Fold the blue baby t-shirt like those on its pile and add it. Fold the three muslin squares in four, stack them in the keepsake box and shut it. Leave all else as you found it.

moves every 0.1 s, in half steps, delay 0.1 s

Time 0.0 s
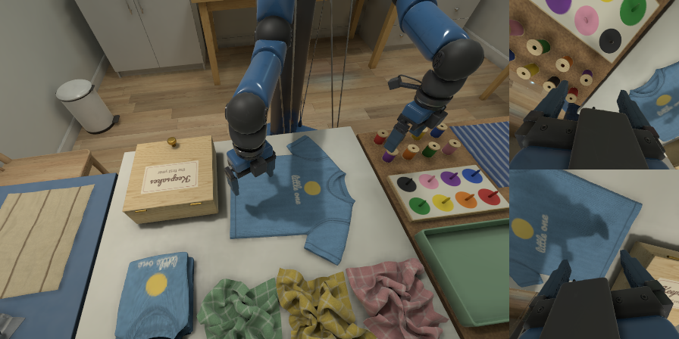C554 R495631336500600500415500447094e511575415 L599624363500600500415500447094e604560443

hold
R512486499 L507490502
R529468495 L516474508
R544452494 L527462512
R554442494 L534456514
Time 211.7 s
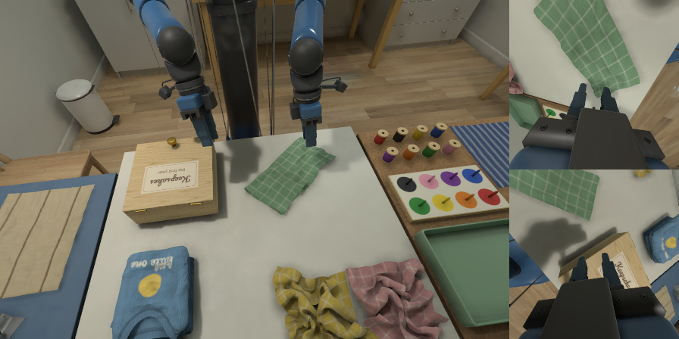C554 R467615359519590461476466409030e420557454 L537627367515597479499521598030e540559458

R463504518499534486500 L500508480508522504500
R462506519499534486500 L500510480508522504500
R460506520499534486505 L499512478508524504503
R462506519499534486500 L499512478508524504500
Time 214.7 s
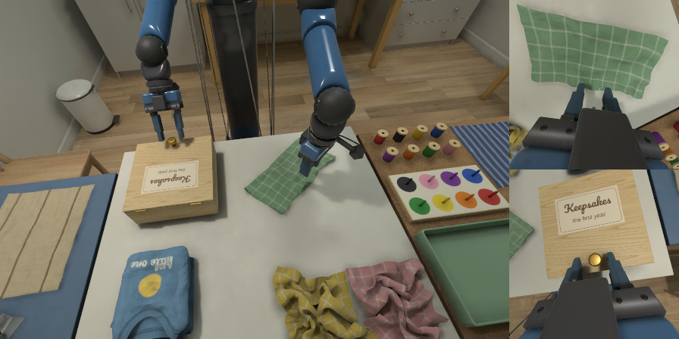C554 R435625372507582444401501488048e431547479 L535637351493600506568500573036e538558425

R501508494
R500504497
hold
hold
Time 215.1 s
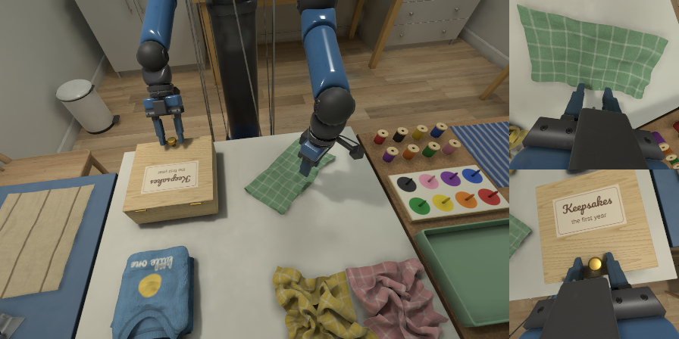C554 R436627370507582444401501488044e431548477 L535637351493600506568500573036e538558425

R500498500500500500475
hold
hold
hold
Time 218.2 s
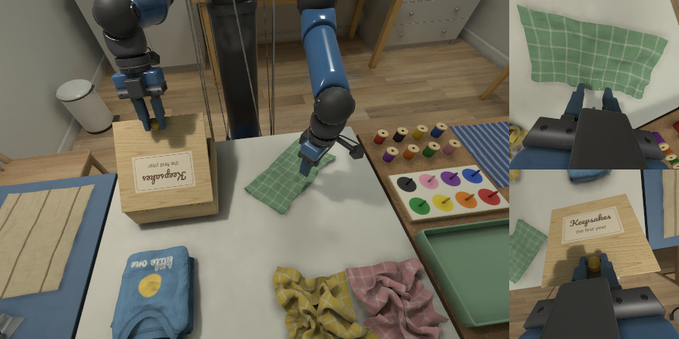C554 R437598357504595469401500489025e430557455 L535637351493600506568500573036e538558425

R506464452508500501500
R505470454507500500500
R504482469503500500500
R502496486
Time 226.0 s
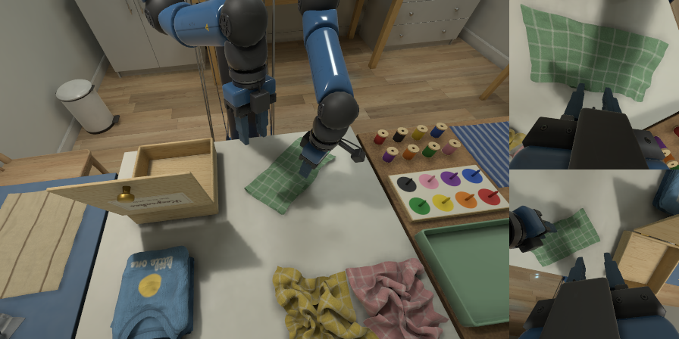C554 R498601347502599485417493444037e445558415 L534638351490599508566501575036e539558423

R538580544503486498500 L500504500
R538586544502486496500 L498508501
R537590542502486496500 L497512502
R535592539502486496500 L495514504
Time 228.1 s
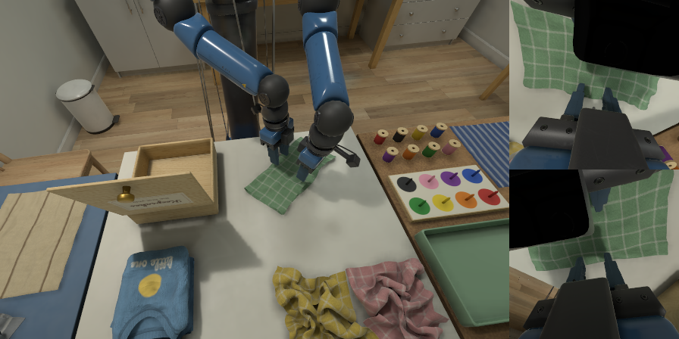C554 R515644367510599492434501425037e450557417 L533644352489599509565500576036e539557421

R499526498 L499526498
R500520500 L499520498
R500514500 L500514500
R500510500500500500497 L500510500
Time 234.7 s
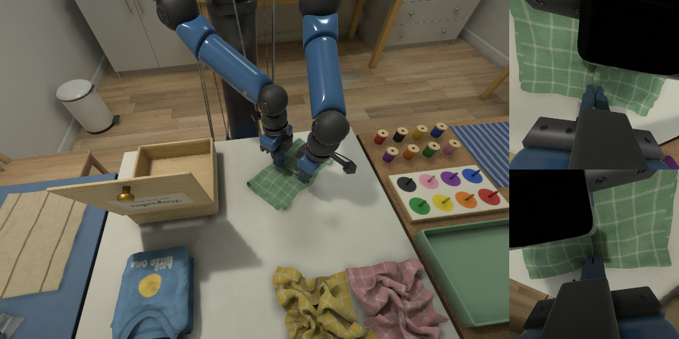C554 R515650366510599491434500425002e452556415 L533650351489599509565500576006e539556417

hold
hold
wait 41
R500502500501500502534 L501502502500500500534
hold
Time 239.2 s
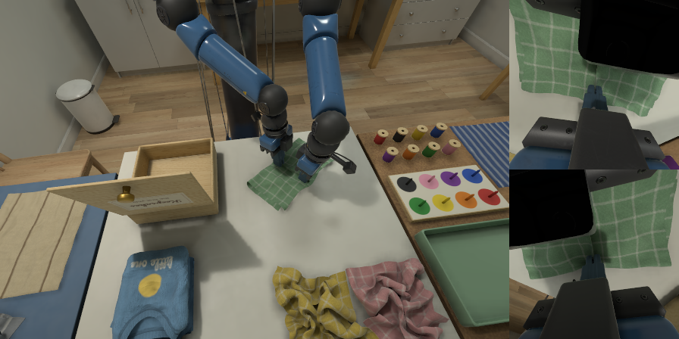C554 R515650366511599491434500425002e452556415 L533650351489599509565500576002e539556417

R500500500500500500500
hold
hold
hold
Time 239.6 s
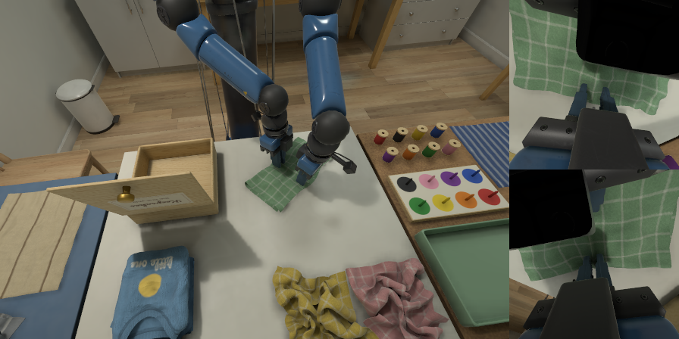C554 R515650366510599492434500425019e453556415 L533650351489599509565501576034e539556417

hold
hold
R500496500 L498498501
R500488500 L500488503
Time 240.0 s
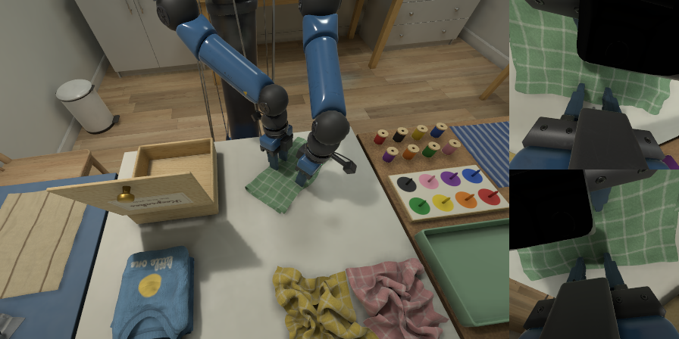C554 R515650366510599491434500425036e453556415 L533650351489599509565500576036e539556417

R498484501501500502504 L503484498499500498504
R496486505504500505500 L508488494495500494500
R493492508506500508508 L508492491494500492508
R493494508507500510500 L511494489493500490500
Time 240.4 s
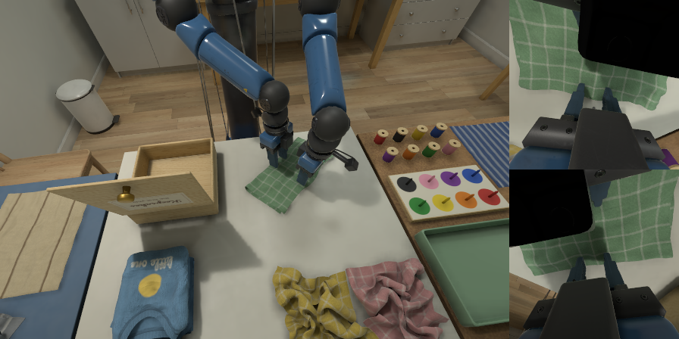C554 R514647367508599493434500425036e452557416 L534648350492599507565500576036e538557419

R495496506508500507500 L510496490494500492500
L504498495
hold
hold
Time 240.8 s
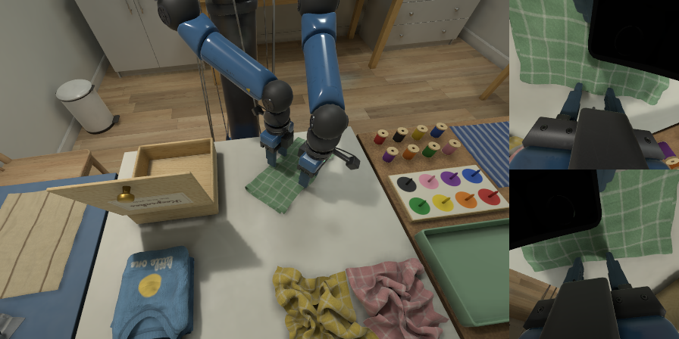C554 R514647368504600497434501425044e454556414 L535647349496600504565500576044e538557420

R500500500
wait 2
R500510500 L500510500
R500518500 L500518500
R500518500 L500518500
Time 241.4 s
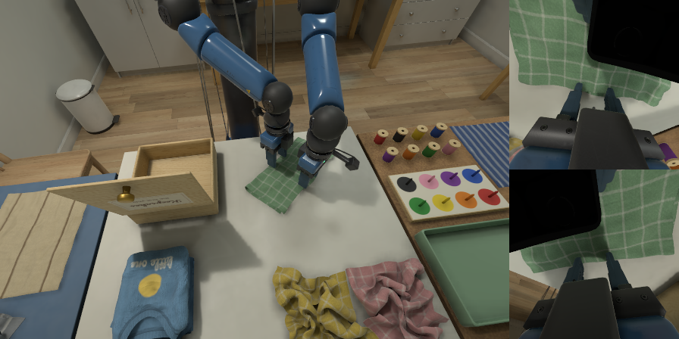C554 R514648368504600497434501425044e454556414 L535648349496600504565500576044e538557420

R500514500 L500514500
R500508500 L501508502
hold
hold
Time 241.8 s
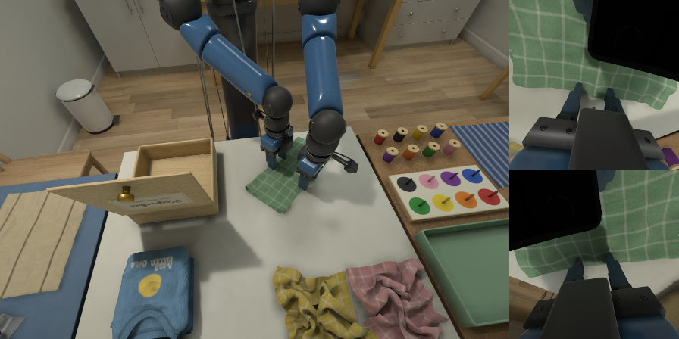C554 R514651368504600497434500425044e455555413 L535651349496600503565500576044e538556418

R500502500500500500496 L500504500500500500496
hold
hold
hold
hold
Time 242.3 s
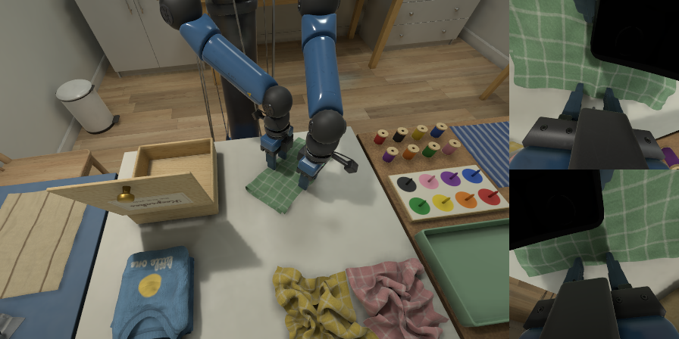C554 R514651368504600497434500425042e456555413 L535651348496600503565500576040e538556418

hold
R498502501500500500496 L501504502500500500496
hold
hold
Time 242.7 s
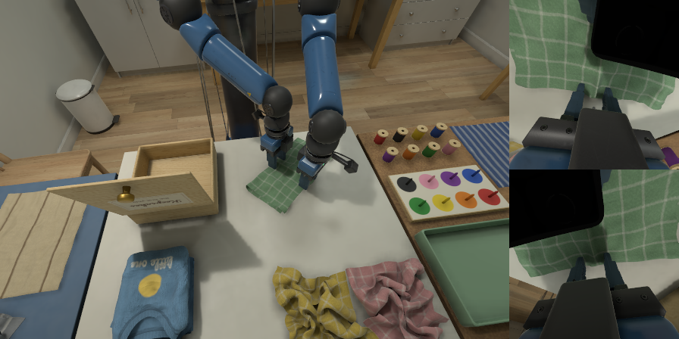C554 R514651368504600497434500425036e455555413 L535651348496600503565500576036e538556418

R500502500501500502496 L500504503501500502496
hold
hold
hold
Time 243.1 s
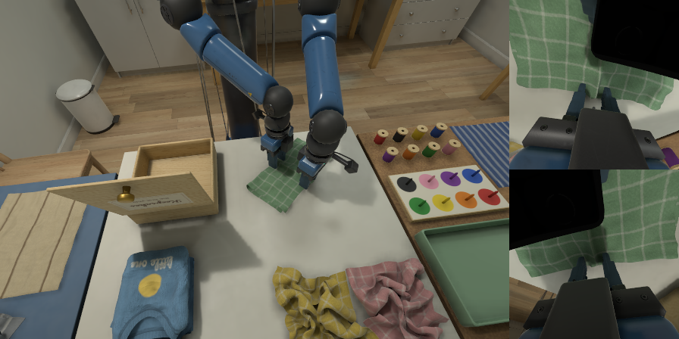C554 R514651368503600497434500425032e456555413 L535651349496600503565500576032e538556418

R500502500502500499496 L500504500500500500496
hold
hold
R500504500500500500496 L501504502500500500496
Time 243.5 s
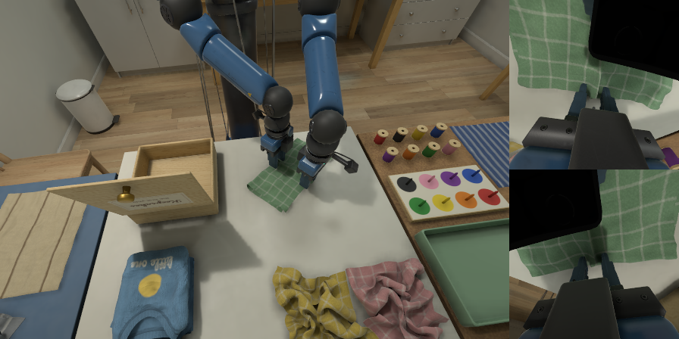C554 R514651368503600497434500425028e456555413 L535651348496600503565500576028e538556418

hold
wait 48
R500504500500500500496 L498504501500500500496
hold
hold
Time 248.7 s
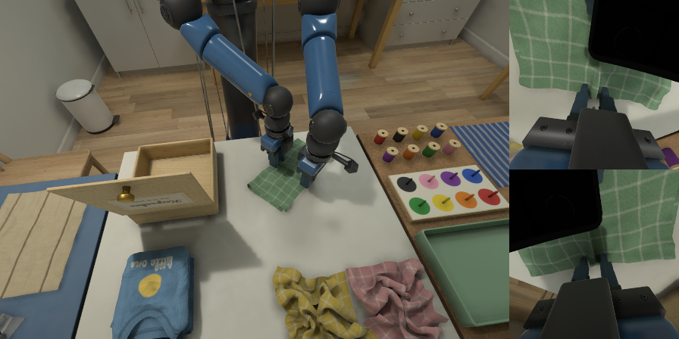C554 R514651368503600497434500425024e456555413 L535651348496600503565500576024e538556418

L501504502
R498502501502500499497
hold
R500504500500500500500
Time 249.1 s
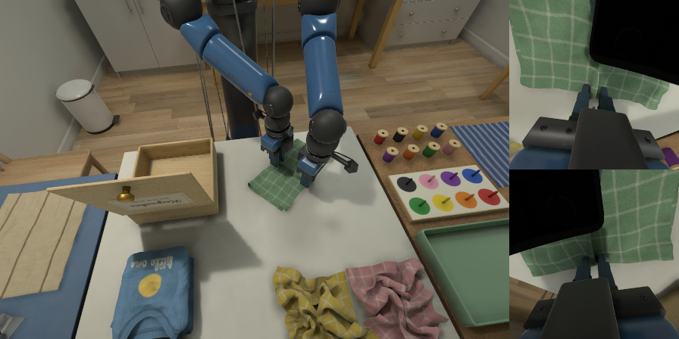C554 R514651368503600497434500425018e456555413 L535651348496600503565500576020e538557418

hold
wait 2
R500504500500500500503
hold
hold
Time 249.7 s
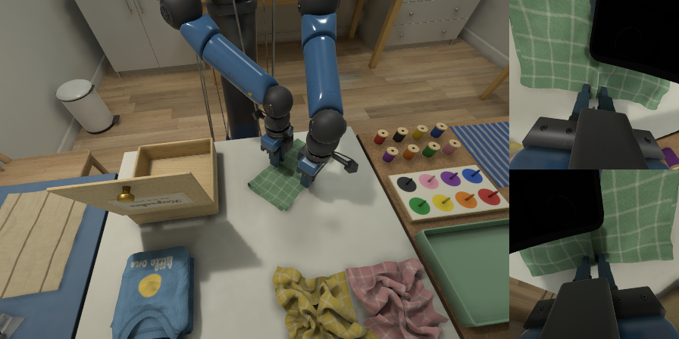C554 R514651368503600497434500425018e456555413 L535651349496600503565500576020e538556418

hold
hold
R500502500502500499497
hold
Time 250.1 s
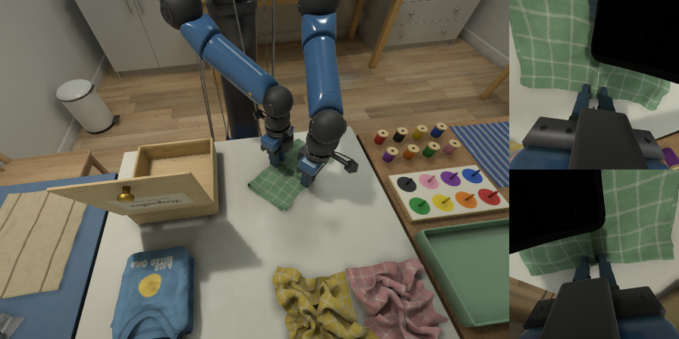C554 R514651368503600497434500425021e456555413 L535651349496600503565500576020e538556418

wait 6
R498504501500500500503
hold
hold
hold
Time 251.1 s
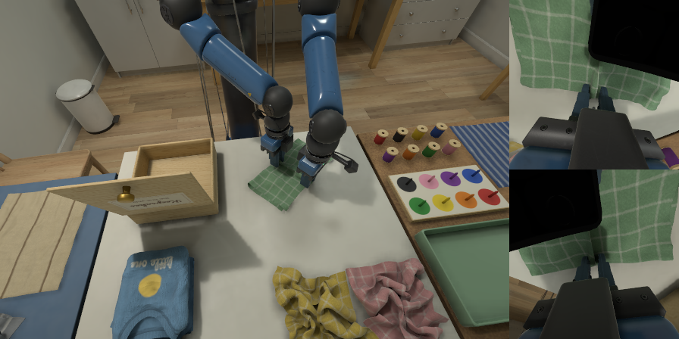C554 R514651368504600497434500425018e456555413 L535651349496600503565500576020e538556418

hold
R499504498500500500497
hold
hold
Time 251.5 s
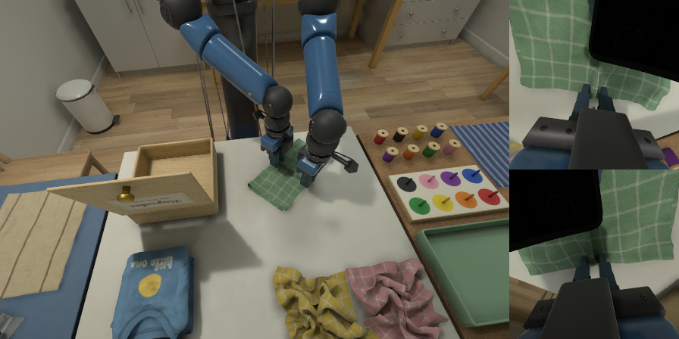C554 R514651368504600497434500425019e456555413 L535651349496600503565500576020e538556418

hold
hold
hold
hold
R498504501500500500503
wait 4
R500504500500500500497
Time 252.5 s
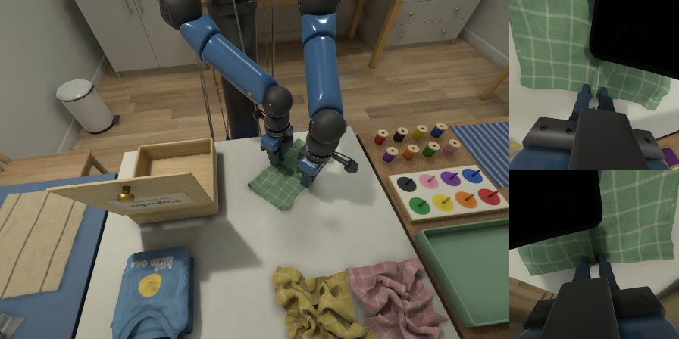C554 R514651368504600497434500425021e456555413 L535651349496600503565500576020e538557418

hold
hold
R498504501502500499509
hold
hold
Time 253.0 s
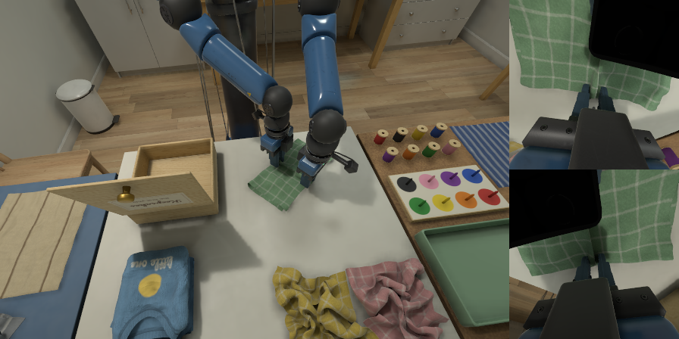C554 R514651368504600497434500425018e456555413 L535651348496600503565500576020e538557418

hold
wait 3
R498504501501500502497 L501504502500500500496
hold
R500504500500500500497
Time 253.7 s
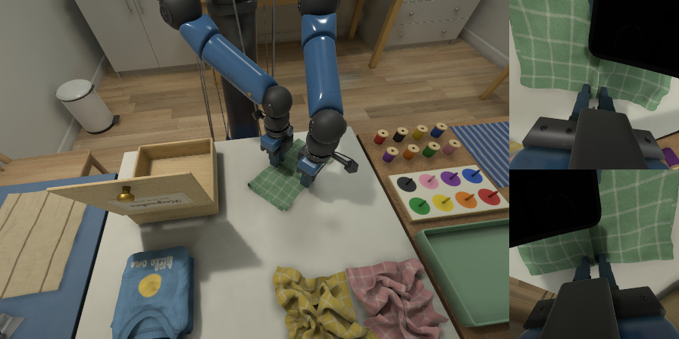C554 R514651368504600497434500425020e456555413 L535651349496600503565500576020e538557418

R500504500500500500497
hold
hold
hold
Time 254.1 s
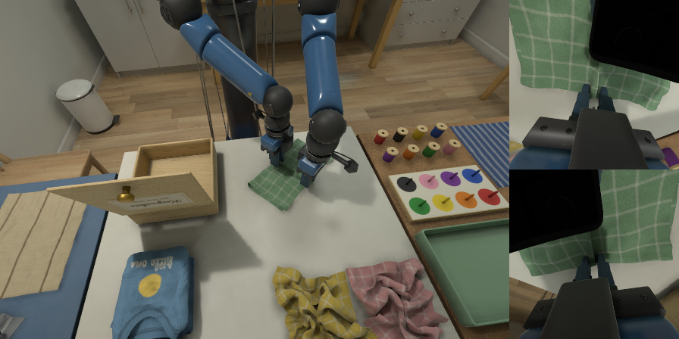C554 R514651368503600497434500425015e456555413 L535651349496600503565501576020e538557418

hold
hold
L498504501500500500497
hold
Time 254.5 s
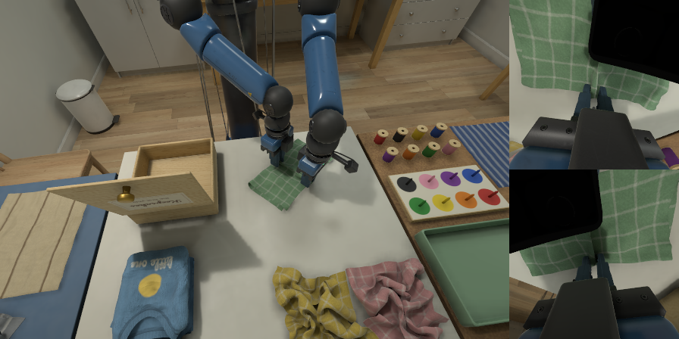C554 R514651368503600497434500425015e456555413 L535651349496600503565500576017e538557418

hold
R498504501502500499497 L500504500501500502497
hold
hold
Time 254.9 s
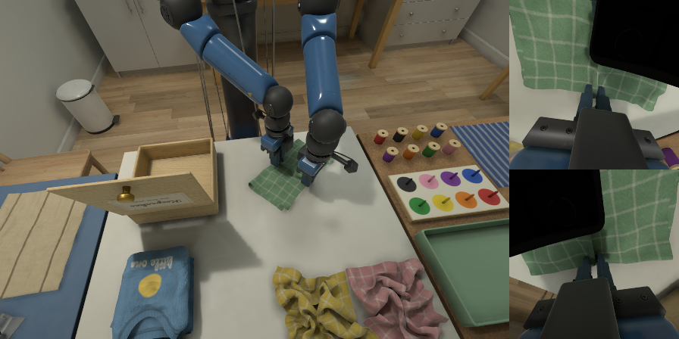C554 R514651368504600497434500425015e456555413 L535651349496600503565500576011e538557418

hold
hold
hold
R498504501500500500496 L501504502500500500497
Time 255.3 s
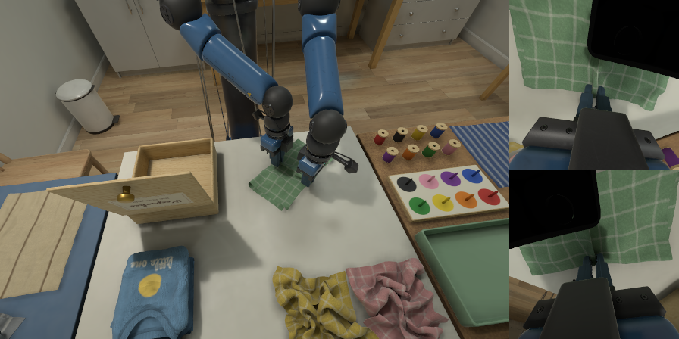C554 R514651368504600497434500425012e456555413 L535651349496600503565500576011e538556418

hold
R498504501501500502497
hold
R498504501500500500505
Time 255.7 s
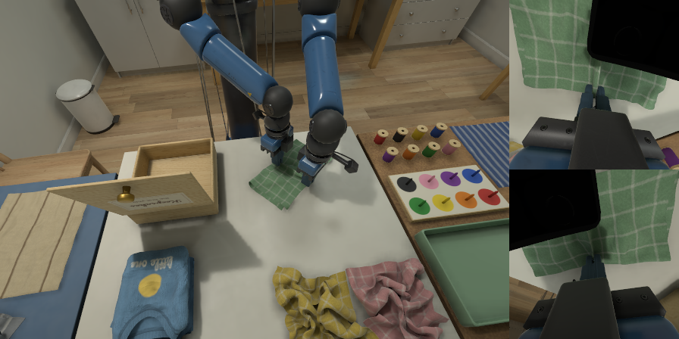C554 R514651368503600497434500425003e456555413 L535651349496600503565501576010e538557418

hold
hold
R500500500 L500500500
hold
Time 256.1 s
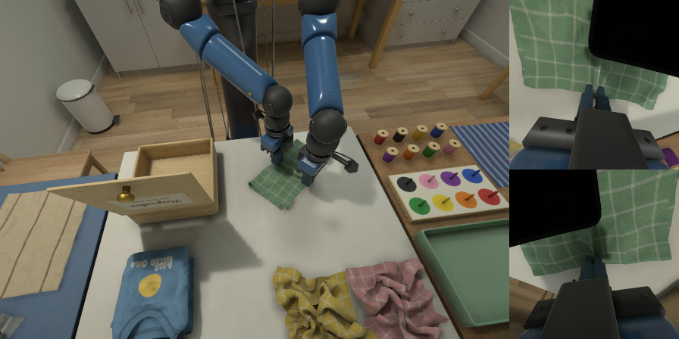C554 R514651368504600497434500425006e456555413 L535651349496600503565501576010e538557418

hold
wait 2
R500500500500500500495 L500500500500500500495
L500502500500500500495
R500502500 L500502500500500500495
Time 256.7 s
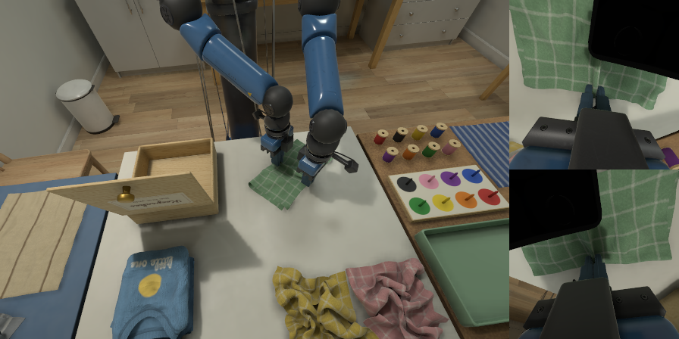C554 R514651368504600497434500425006e456555413 L535650349496600503565500576010e538557418

hold
hold
hold
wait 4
R500480500498500501500 L500482500
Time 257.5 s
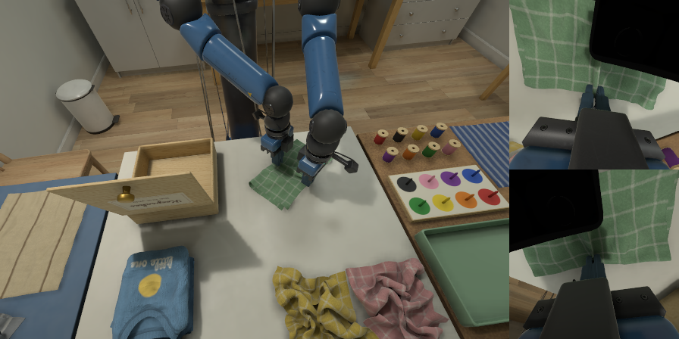C554 R514651368504600497434500425002e456555413 L535651348496600503565501576008e538557418

R500460500 L501460502498500501500
R500452500498500501500 L501450502
R498452501497500502500 L501452502498500501500
R500450500 L500452500497500502500
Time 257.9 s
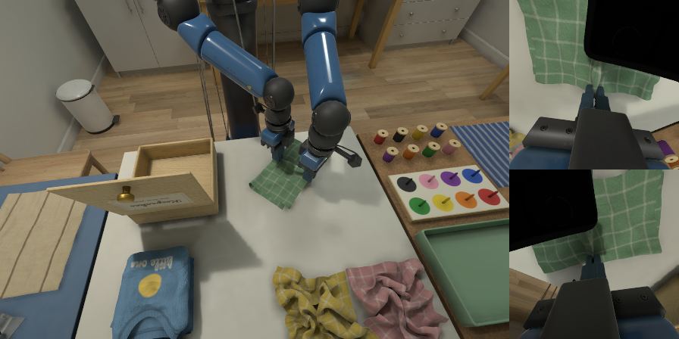C554 R514644368503600496434499425002e453556415 L536644349495600502565502576008e538558423

R500454500498498501500 L500456500
R500472500498498501500 L500472500
hold
hold
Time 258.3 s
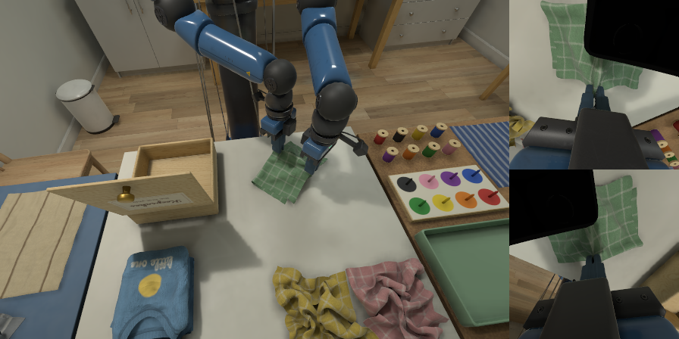C554 R514635368502600494434497425002e450557418 L536635349494600501565503576008e538559426

hold
hold
R500512500 L500512500
R500526500502500499500 L497526500502500499500
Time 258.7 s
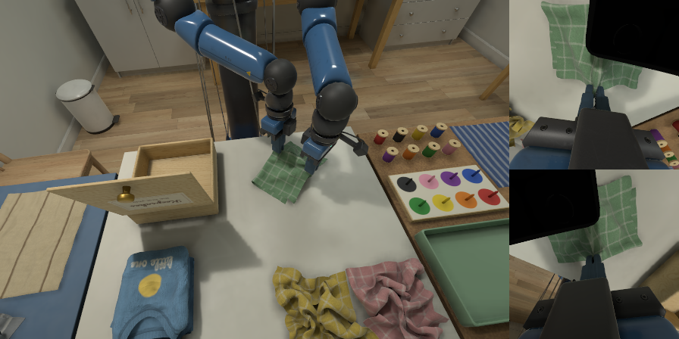C554 R514635368502600494434497425002e450557418 L536635349494600501565503576008e538559426

R500534500503500498500 L497534502503500498500
R502536499502500496500 L497536500
R500536500502500496500 L498536501502500499500
R498532501 L497532502503500498500
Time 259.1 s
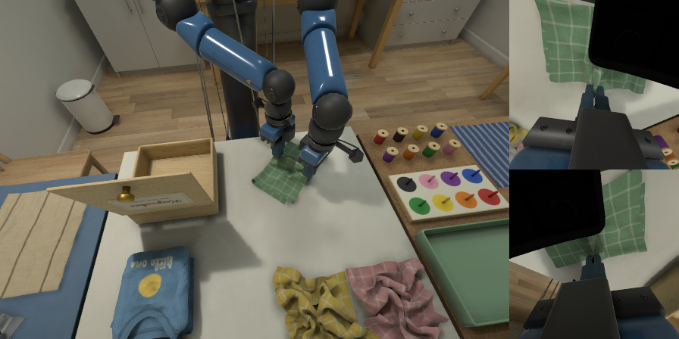C554 R514642368503600495434499425002e452557416 L535642349495600502565502576008e538558423

R500528500 L495530504
R500524500 L494526505
R500518500 L495522506
R500514500 L496516505500500500532
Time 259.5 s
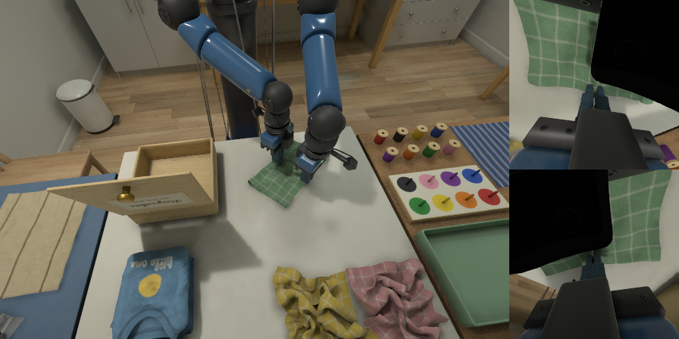C554 R514648368504600496434500425002e454556414 L534649350496600504565500576008e538557420

hold
hold
R500500500 L498504501
hold
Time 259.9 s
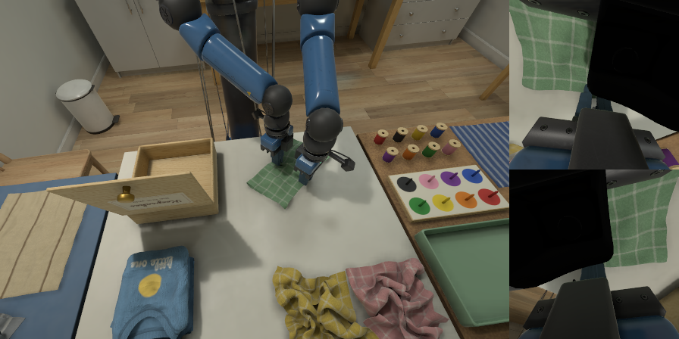C554 R514650368504600496434500425002e455555413 L534650350496600504565500576021e538557420

R500500500
L498502501
L500494503
L501488502
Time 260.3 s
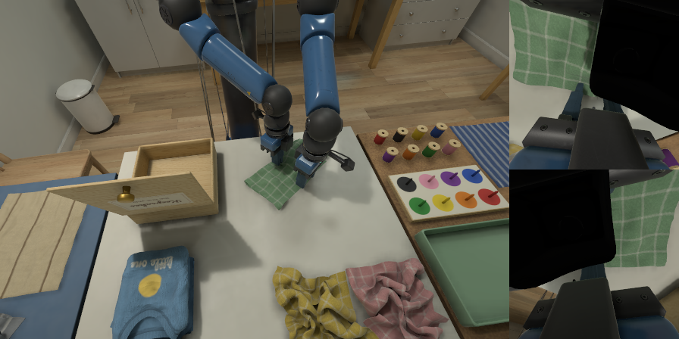C554 R514650368504600496434500425002e455555414 L534650350496600504565500576040e538557420

L505486496
L508488494500500500504
L511490491
L510492490
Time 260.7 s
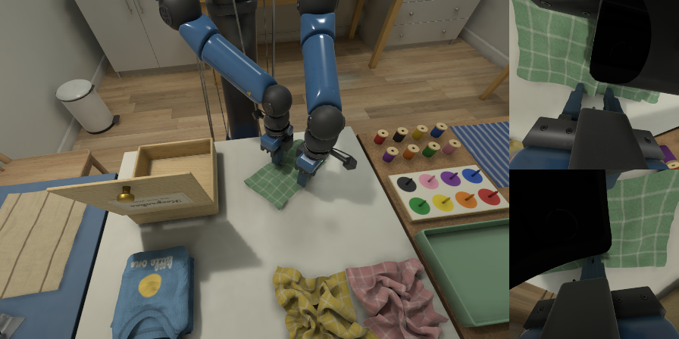C554 R514650368504600496434500425002e455555414 L534648349496600504565500576040e538557421

L505496494
hold
hold
hold
